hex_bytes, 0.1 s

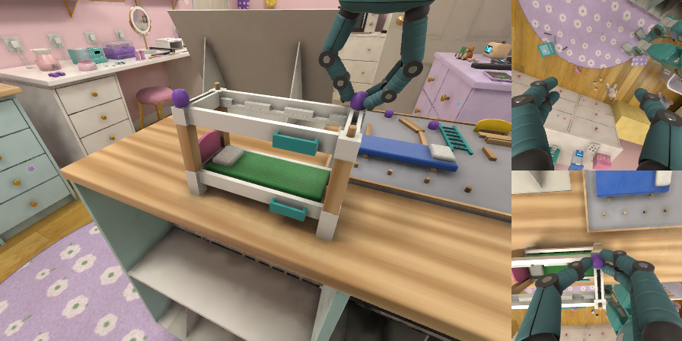R 134 82 292, 8 98 16, 91 0 -42, 12, tips 0 -15 145, 12 13 147, -12 14 146. L -409 -39 -232, 0 100 0, 100 0 -7, 112, tips 0 66 145, 12 -64 147, -12 -64 147. Base. Head -46 35. Camera 1058, 0 57 82, 100 0 0

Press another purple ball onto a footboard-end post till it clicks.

8027FF7F1800800800FFF8008008008008008008008008008008008008008008001B4800800800800800800800800800800800800800800
